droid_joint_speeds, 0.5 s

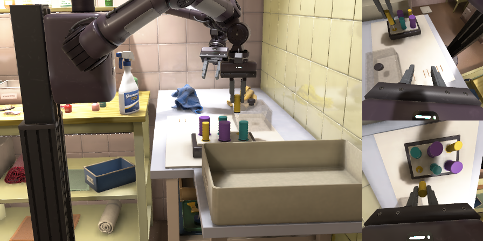R joints 125 19 -123 89 -70 33 76, 529 -105 157, 0 0 -100, -98 17 0, 21. L joints 125 40 -134 84 -57 68 -158, 500 179 186, -31 -58 -75, -88 48 0, 43. Torso joints 666. Base. Camera 185 -1326 457, 12 95 -28, 99 -13 -2

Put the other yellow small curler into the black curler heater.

[0.04, 0.14, -0.06, 0.06, -0.02, -0.03, -0.12, 0.87, 0.00, 0.00, 0.00, 0.00, 0.00, 0.00, 0.00, 0.61, 0.000, 0.000, 0.000, 0.000]
